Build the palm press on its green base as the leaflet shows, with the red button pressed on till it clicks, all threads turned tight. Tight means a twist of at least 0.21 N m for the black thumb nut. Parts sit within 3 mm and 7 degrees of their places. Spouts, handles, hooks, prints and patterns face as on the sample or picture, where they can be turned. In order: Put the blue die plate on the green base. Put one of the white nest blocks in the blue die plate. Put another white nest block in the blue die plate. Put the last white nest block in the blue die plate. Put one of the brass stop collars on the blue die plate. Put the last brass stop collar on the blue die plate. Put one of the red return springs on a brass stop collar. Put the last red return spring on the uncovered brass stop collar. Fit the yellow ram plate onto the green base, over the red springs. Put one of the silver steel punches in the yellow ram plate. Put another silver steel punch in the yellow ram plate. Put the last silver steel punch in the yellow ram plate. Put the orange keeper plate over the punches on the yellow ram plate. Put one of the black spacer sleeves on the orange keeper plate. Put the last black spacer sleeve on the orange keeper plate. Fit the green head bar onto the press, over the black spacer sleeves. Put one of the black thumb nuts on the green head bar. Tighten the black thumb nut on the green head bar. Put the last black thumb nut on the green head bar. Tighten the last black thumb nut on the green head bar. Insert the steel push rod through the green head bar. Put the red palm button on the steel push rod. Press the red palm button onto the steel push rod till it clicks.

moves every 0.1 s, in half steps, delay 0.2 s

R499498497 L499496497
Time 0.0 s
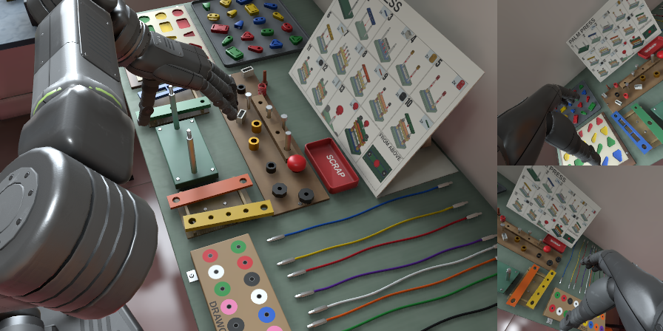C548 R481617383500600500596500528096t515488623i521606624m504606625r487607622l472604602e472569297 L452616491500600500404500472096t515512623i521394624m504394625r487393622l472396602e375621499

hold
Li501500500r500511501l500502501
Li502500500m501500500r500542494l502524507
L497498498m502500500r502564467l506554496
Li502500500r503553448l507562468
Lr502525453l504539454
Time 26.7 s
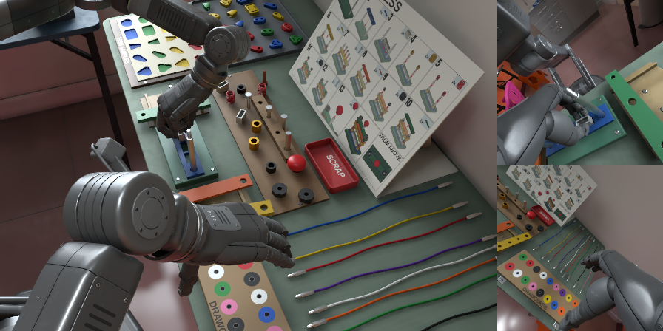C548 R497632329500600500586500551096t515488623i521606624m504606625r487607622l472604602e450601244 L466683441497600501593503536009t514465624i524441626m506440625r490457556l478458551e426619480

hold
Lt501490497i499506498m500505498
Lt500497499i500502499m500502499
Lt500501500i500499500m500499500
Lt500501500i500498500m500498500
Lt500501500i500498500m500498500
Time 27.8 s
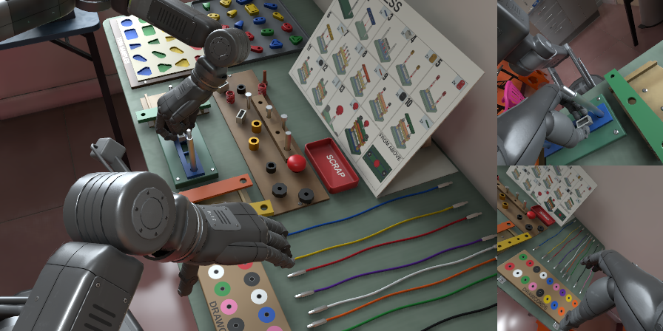C548 R497632329500600500586500551096t515488623i521606624m504606625r487607622l472604602e450601244 L466684441497600501593502536018t514469624i524437626m506436625r490457556l478458551e426619480

L502476501500494500500m500499500r500501504l501503504
L505474503500482500500m500499500r500503504l501502505
L508476506500472500500r500502503l500500503e493486507
L512480508500466500500r500501503l500499503
L513484509501464498500r500500502l500500502
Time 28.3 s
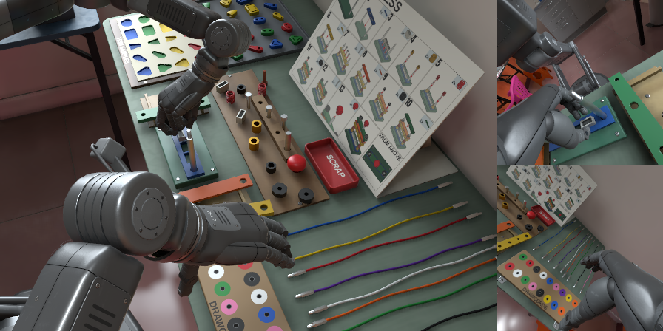C548 R497632329500600500586500551096t515488623i521606624m504606625r487607622l472604602e450601244 L467679442497600500588503547019t515470624i524436626m506436625r490461562l478461557e425617481

L512488508501464498500r500500502
L512488508498464499500r500499502l501501501
L515490510498464499500
L515492510500464500500
L515494510500462500500e485494511
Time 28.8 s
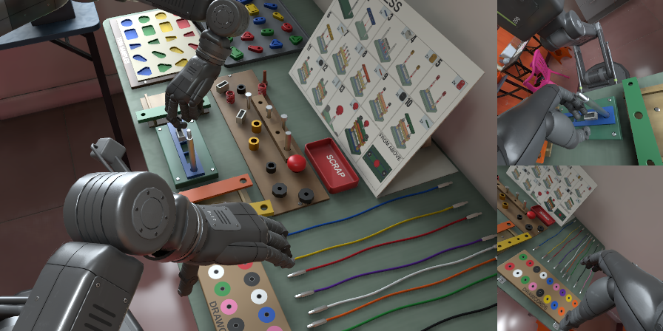C548 R497632329500600500586500551096t515488623i521606624m504606625r487607622l472604602e450601244 L471676444498600499567502574019t515470624i524436626m506436625r490460566l479461560e421616484

L513494509501462498500
L515494510501464498500
L516494509499464497500
L516496509498464499500
L513496509500464500500
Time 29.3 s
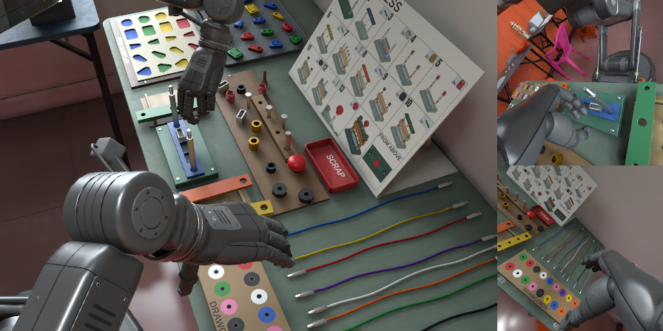C548 R497632329500600500586500551096t515488623i521606624m504606625r487607622l472604602e450601244 L476675447498600499537501593019t515470624i524436626m506436625r490460566l479461560e416616487

L513496509500464500500
L515498510501464498500e480494511
L516498509501464498500e484492509
L516498509501462498500e482496509
L515498510500464500500e482498509
